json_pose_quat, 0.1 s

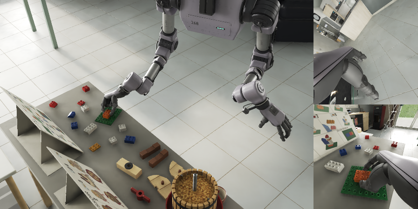R 359 -428 26, 57 3 -82, -4 -100 -7, 14, tips 15 27 124, 22 66 125, 5 45 63, -12 43 56, -28 40 51. L 203 379 111, -18 7 -98, -23 -97 -3, 96, tips 15 12 123, 26 -105 124, 5 -106 125, -16 -106 122, -40 -102 103. Base. Camera 1364 515 1212, -64 -41 -65, -50 87 -5
{"right": {"position": [0.359, -0.428, 0.026], "rotation": [0.026, -0.954, 0.030, -0.297], "gripper": 0.014, "thumb": [0.015, 0.027, 0.124], "index": [0.022, 0.066, 0.125], "middle": [0.005, 0.045, 0.063], "ring": [-0.012, 0.043, 0.056], "little": [-0.028, 0.040, 0.051]}, "left": {"position": [0.203, 0.379, 0.111], "rotation": [0.026, -0.988, 0.116, 0.095], "gripper": 0.096, "thumb": [0.015, 0.012, 0.123], "index": [0.026, -0.105, 0.124], "middle": [0.005, -0.106, 0.125], "ring": [-0.016, -0.106, 0.122], "little": [-0.040, -0.102, 0.103]}, "base": [0.000, 0.000, 0.000]}

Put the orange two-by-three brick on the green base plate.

{"right": {"gripper": 0.017, "thumb": [0.015, 0.024, 0.124], "index": [0.022, 0.068, 0.125], "ring": [-0.012, 0.042, 0.056], "little": [-0.027, 0.040, 0.051]}}
